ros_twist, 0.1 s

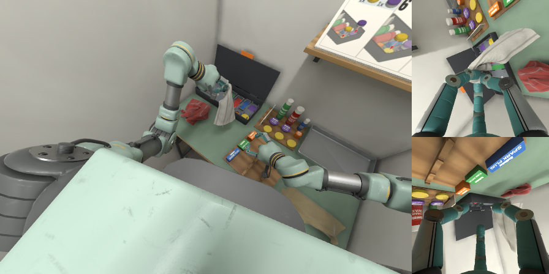R 447 -74 949, 63 44 -64, -3 84 55, 50, tips 0 -33 147, 28 17 147, -28 17 146. L 559 140 1106, 53 -46 -71, -72 20 -67, 0, tips 0 3 145, 10 -1 146, -6 -8 144. Base. Head 22 60. Camera 88 24 1526, 46 19 -87, 38 -93 0

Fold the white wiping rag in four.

right_twist: {linear: {x: 0.000, y: 0.000, z: 0.000}, angular: {x: 0.00, y: 0.00, z: 0.00}}
right_gripper: {position: 0.049}
right_thumb: {thumb_x: 0.000, thumb_y: 0.000, thumb_z: 0.000}
right_index: {index_x: 0.000, index_y: 0.000, index_z: 0.000}
right_middle: {middle_x: 0.000, middle_y: 0.000, middle_z: 0.000}
left_twist: {linear: {x: -0.005, y: 0.005, z: 0.028}, angular: {x: -0.32, y: 0.31, z: 0.45}}
left_gripper: {position: 0.032}
left_thumb: {thumb_x: 0.000, thumb_y: 0.000, thumb_z: 0.000}
left_index: {index_x: 0.000, index_y: 0.000, index_z: 0.000}
left_middle: {middle_x: 0.000, middle_y: 0.000, middle_z: 0.000}
cmd_vel: {linear: {x: 0.000, y: 0.000}, angular: {z: 0.00}}
head: {pan: 0.00, tilt: 0.00}
